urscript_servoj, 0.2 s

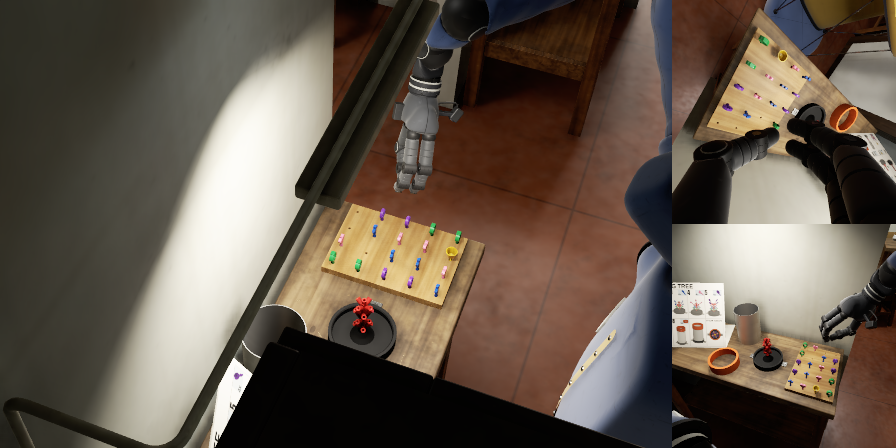R joints 135 56 -124 123 -53 38 38, 606 -201 188, -10 47 -88, -58 69 43, 8, tips 0 -18 175, 15 13 177, -15 13 177. Torso joints 598. Camera 110 1013 1655, 30 -56 -78, -87 -49 2
servoj([2.3496, 0.9776, -2.1728, 2.1481, -0.9292, 0.6564, 0.6683])
rq_move(242)
set_thumb([0.000, -0.018, 0.175])
set_index([0.015, 0.013, 0.177])
set_middle([-0.015, 0.013, 0.177])
set_torso([0.598])

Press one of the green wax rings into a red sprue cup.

servoj([2.3023, 1.0510, -2.1490, 2.1594, -0.9217, 0.6628, 0.5433])
rq_move(240)
set_thumb([0.000, -0.017, 0.175])
set_index([0.015, 0.012, 0.177])
set_middle([-0.015, 0.012, 0.177])
